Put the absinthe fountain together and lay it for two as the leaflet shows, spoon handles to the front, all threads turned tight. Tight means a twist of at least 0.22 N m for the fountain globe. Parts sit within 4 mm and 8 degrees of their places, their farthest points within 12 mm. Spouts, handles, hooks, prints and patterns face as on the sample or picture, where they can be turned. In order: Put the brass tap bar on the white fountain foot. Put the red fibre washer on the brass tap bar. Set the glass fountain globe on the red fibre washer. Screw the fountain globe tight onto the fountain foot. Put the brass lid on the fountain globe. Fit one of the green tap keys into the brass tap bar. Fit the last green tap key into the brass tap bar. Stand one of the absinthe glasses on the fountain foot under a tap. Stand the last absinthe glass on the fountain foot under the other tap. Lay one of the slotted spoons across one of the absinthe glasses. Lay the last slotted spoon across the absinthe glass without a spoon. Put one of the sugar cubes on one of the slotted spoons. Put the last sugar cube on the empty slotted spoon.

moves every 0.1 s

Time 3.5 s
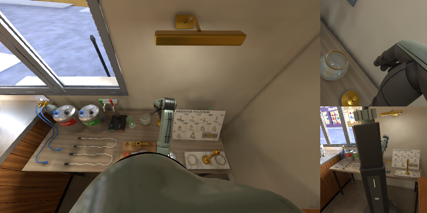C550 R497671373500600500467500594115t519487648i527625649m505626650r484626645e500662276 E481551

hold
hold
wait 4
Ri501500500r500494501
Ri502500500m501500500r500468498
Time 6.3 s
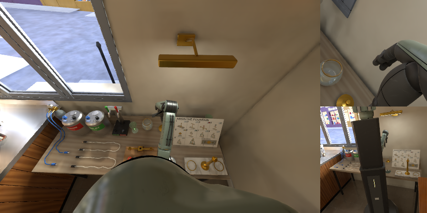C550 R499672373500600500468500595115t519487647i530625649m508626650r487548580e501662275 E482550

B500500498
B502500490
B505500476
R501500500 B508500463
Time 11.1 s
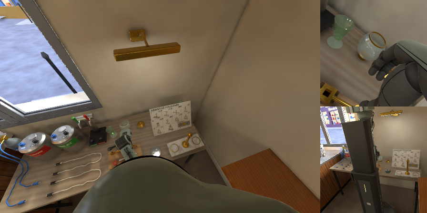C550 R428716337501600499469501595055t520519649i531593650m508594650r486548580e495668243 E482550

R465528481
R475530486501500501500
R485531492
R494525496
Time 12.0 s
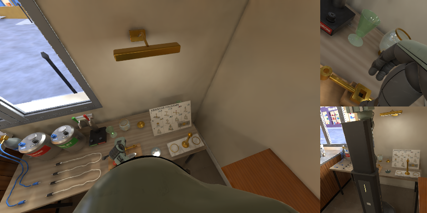C550 R416734330500600500469500595055t520519649i531593650m508594650r486548580e493668245 E482550

R501501500t500502500i500499500m500498500
R501505500t500503500
R500511500500499500500t500509499i500496500m500496499r500500498
R500515500t500501500i500501500m500499500r500500499
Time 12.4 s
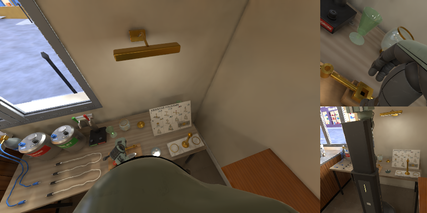C550 R416737330500600500468500595047t520525648i531591650m508591649r486548579e493668245 E482550

R500517500i500499500r500500501
R500515500r500500501
R500511500i500499500
R500509500t500499500
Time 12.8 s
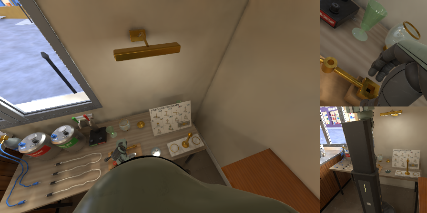C550 R416743330500600500468500595050t520522649i531591650m508591650r486548580e492668246 E482550

R500508500
R500505500
hold
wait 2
Rt500504500i500497500m500497500
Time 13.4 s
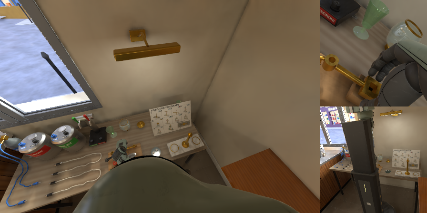C550 R416745330500600500468500595051t519521649i531591650m508591650r486548580e492668246 E482550

Rt500505500i500496500m500495500
Rt500505500i500496500m500495500
Rt500504500i500496500m500495500
Rt500504500i500496500m500495500
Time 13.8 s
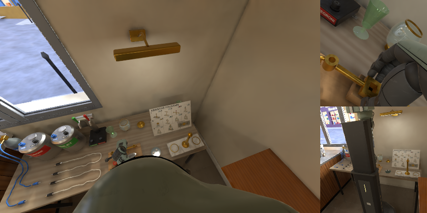C550 R416745330500600500468500595040t520527649i531586650m508585650r486548580e492668246 E482550

Rt500504500i500496500m500495500
Rt500505500i500496500m500499500
Rt500499500i500496500
Rt500506499i500499500m500496499
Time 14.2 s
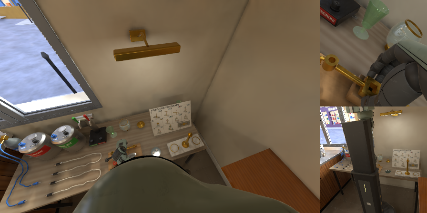C550 R416745330500600500468500595036t520528649i531582650m508583650r486548580e492668246 E482550

Rt501517496i499494498m500491497r500500497
Rt502528492i499489497m499487495r500500496
Rt503529491i499488497m499486495
Ri499487497r500500497
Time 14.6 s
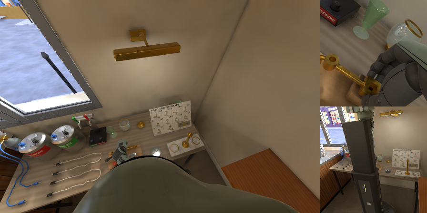C550 R416745330500600500468500595032t520531649i531582650m508582650r486548576e492668246 E482550

Rr500500497
Rr500500497
Rr500501497
Rr500501497
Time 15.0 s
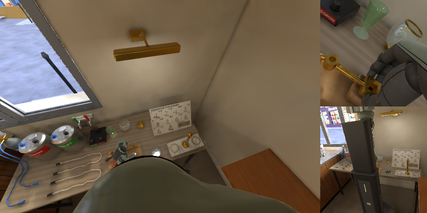C550 R416745330500600500468500595032t520531649i531582650m508582650r486549572e492668246 E482550

R500496500
R500489500r500501497
R500481500
R502476500
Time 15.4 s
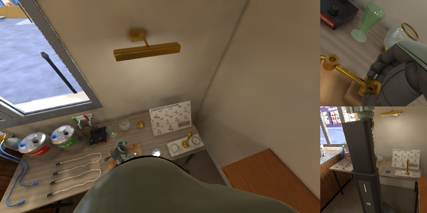C550 R416740330500600500468500595032t520531649i531582650m508582650r486550569e493668245 E482550

R509471502t502527492m500485495r500502499
R521468504499500500500
R532469506498500500500
R541472507498500500500
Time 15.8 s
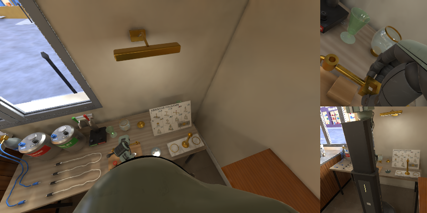C550 R427727332500600498468501595032t520531649i531582650m509582650r486552568e497668241 E482550

R546476508
R549480509499500499500
R549481509498500498500
R548480509
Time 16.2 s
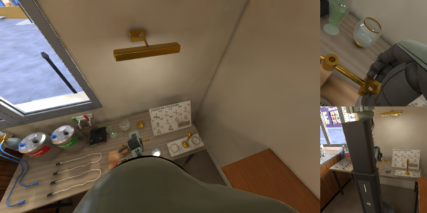C550 R448717336500600496468504595032t520531649i531582650m509582650r486552568e500668234 E482550

R548480509
R548480509500500498500
R549479509
R548478508500500498500
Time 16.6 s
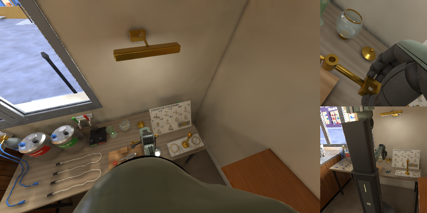C550 R470708340501600496468504595032t520531649i531582650m509582650r486552568e498667232 E482550

R548478508
R548479508500500498500
R548479507
R549479506500500498500
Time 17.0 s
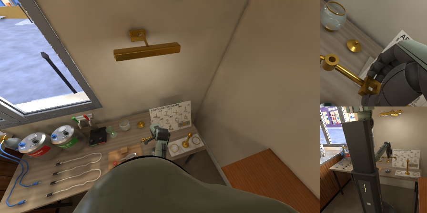C550 R491699343503600497467504594032t520531649i531582650m509582650r486552568e495668235 E482550

R549479506
R549479506500501498500
R549479505501501498500
R549479505
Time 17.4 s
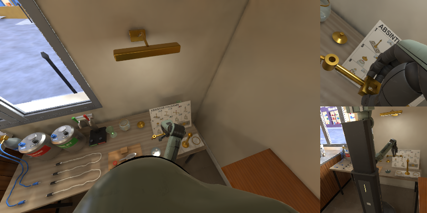C550 R513690345504600498468503595032t520531649i531582650m509582650r486552568e496668244 E482550

R549479504
R549480503500500500500
R550480502
R550480501500500500500
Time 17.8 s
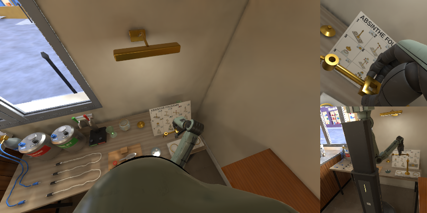C550 R535681346504600499468502595032t520531649i531582650m509582650r486552568e504667256 E482550

R550481500500500501500
R551484498500501502500
R546494498500501502500
R537507499
